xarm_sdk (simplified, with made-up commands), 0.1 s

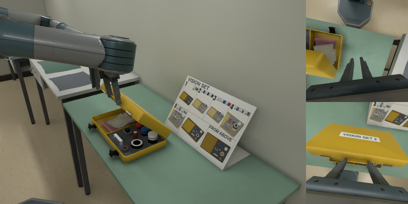R 551 -176 227, 14 0 -99, -3 -100 0, 80. L 587 126 167, 0 0 -100, -31 95 0, 24. Base. Camera 107 -1097 743, 52 72 -47, 81 -58 1
right.set_servo_cartesian([550.9, -175.6, 226.7, -180.0, -8.2, -1.8])
right.set_gripper_position(531)
left.set_servo_cartesian([587.3, 125.7, 167.0, 180.0, -0.2, -162.0])
left.set_gripper_position(158)
base.move(0.0, 0.0, 0.0)

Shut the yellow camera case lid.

right.set_servo_cartesian([531.8, -173.9, 208.7, -180.2, -9.2, -1.8])
right.set_gripper_position(504)
left.set_servo_cartesian([587.4, 126.1, 166.9, 180.0, -0.2, -162.0])
base.move(-0.1, 0.0, 0.0)
